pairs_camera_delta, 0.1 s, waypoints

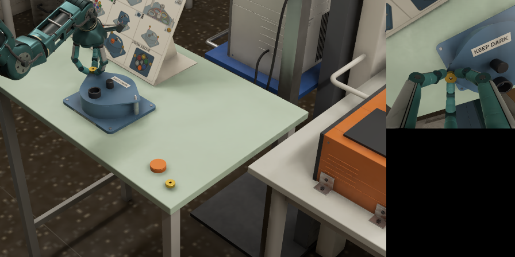R -295 -177 1895, -2 79 61, -16 60 -78, 19, tips 0 -17 152, 16 9 152, -16 9 152. Base. Camera 1979, 1 -79 -61

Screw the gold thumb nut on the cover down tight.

position x=-1 y=+0 z=+0 rotation rx=-0.2 ry=+6.7 rz=+5.1 grip=-13 thumb thumb_x=+0 thumb_y=+0 thumb_z=-1 index index_x=+0 index_y=+0 index_z=+0 middle middle_x=+0 middle_y=+0 middle_z=+0 | base forward=+0 left=+0 turn_left=+0.0
